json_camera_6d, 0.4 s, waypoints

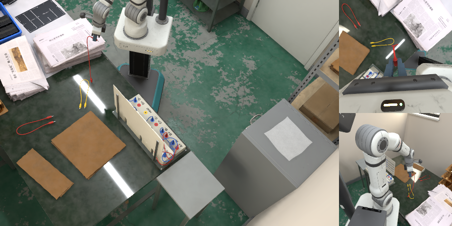R -427 -429 1894, -33 46 82, 2 -87 49, 11. Base. Camera 1888, 10 -49 -87
{"arm": {"position": [-0.427, -0.429, 1.894], "rotation": [-0.943, -0.177, -0.281, 0.017, -0.870, 0.493], "gripper": 0.011}, "base": [0.000, 0.000, 0.000]}

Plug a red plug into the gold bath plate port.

{"arm": {"position": [-0.412, -0.421, 1.890], "rotation": [-0.944, -0.133, -0.302, -0.034, -0.872, 0.489], "gripper": 0.000}, "base": [0.002, 0.000, -0.034]}
